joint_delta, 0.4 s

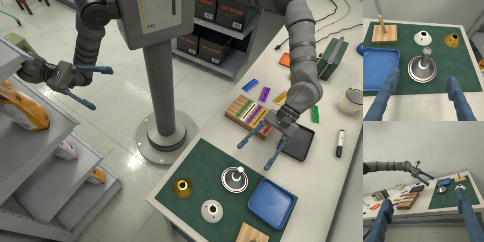R joints -13 21 57 139 -99 98 -53, 346 -322 273, 68 73 -7, 71 -68 -21, 124. L joints 101 23 -128 61 -28 48 -85, 721 65 114, 21 -68 -71, -95 -31 1, 95. Camera 895 -295 797, -50 24 -83, 44 90 0

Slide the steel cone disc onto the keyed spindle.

L504500500498489512506500
